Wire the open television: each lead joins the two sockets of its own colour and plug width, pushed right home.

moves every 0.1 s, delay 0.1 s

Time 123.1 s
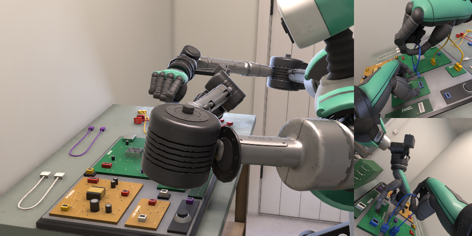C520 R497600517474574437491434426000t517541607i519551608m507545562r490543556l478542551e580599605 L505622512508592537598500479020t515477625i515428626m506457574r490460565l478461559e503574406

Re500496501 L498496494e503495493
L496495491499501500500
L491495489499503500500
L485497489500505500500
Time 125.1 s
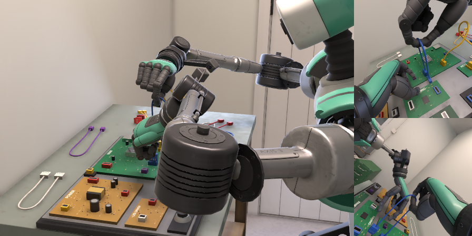C520 R490594514474574437491434426000t517541607i519551608m507545562r490543556l478542551e571597603 L493622506513593535594500466019t515476625i515428626m506457574r490460566l478461560e508577394

hold
hold
hold
hold
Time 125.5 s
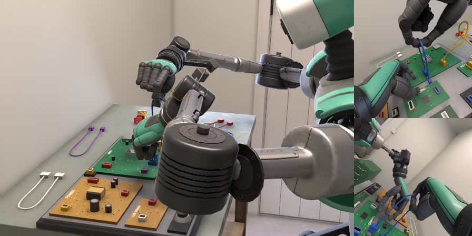C520 R490594514474574437491434426000t517541607i519551608m507545562r490543556l478542551e572597603 L493622506513593535594500466019t515476625i515428626m506457574r490460566l478461560e508577394

hold
hold
hold
hold
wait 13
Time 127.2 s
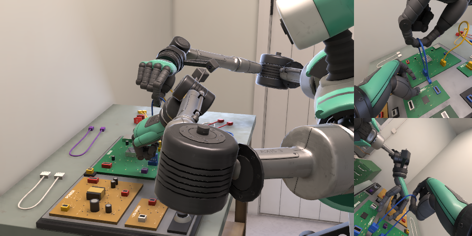C520 R490594514474574438491434426000t517541607i519551608m507545562r490543556l478542551e572597603 L493622506513593535594500466019t515476625i515428626m506457574r490460566l478461560e508577394

hold
hold
hold
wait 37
R502499498 L501498499t500506500i500494500
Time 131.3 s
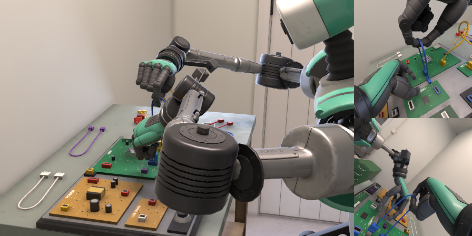C520 R490594514474574438491434426000t517541607i519551608m507545562r490543556l478542551e572597603 L493622506513593535594500466019t515476625i515428626m506457574r490460566l478461560e508577394

R504498496 L503497497
R507497494 L506494495
R510496492 L509492493i500499500
R511496491 L509491492
